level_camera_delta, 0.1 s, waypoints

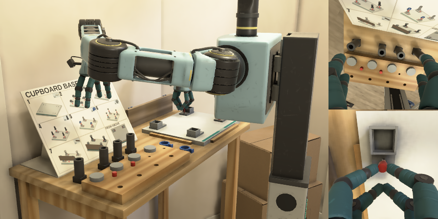R 87 482 1771, -1 100 0, 84 1 -54, 9, tips 18 -13 131, 19 12 130, -19 5 130, -19 -6 130. L -229 304 1217, 0 100 0, 38 0 92, 112, tips 19 66 131, 19 -66 131, -19 -66 131, -19 66 131. Base. Camera 512, 0 27 96, 100 0 0

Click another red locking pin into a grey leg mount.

R500504500500500499491t500510496i499484493m500485493r500514492 L500500501500500500500 B500500500
